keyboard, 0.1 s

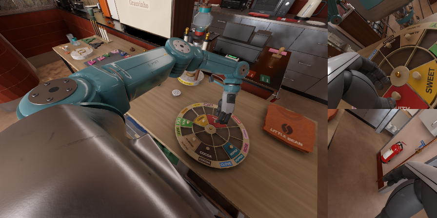R 490 319 -274, 0 100 0, 95 0 31, 96, tips 15 -12 123, 21 106 124, 4 106 125. L 272 451 306, 0 100 0, 12 0 99, 26, tips 15 -26 125, 24 -67 126, 6 -67 125. Base. Head 52 52. Camera 521, 0 78 62, 100 0 0

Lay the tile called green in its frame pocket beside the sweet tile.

L> r4 x1
